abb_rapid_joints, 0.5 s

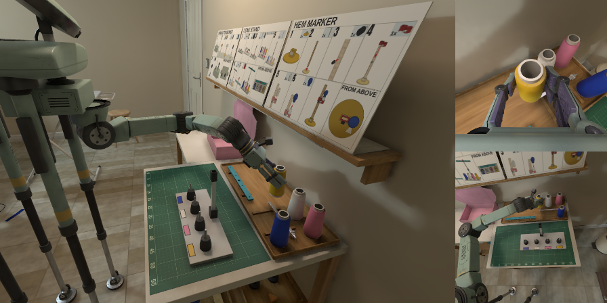R joints -25 86 79 103 129 68 -51, 839 -309 131, 66 -38 -64, -51 -86 -1, 50. Torso joints 621. Base. Camera 442 -892 549, 29 85 -43, 95 -31 4
MoveAbsJ [-25.3,85.9,79.2,103.3,129.1,67.7,-50.5], vmax, fine, tool0;
g_MoveTo 49.8;
Set_torso [620.7];
Set_base [0.0,0.0,0.0];

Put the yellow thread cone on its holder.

MoveAbsJ [-18.7,92.2,75.7,114.6,126.0,81.1,-64.5], vmax, fine, tool0;
g_MoveTo 40.6;
Set_torso [617.0];
Set_base [-0.1,0.0,0.0];
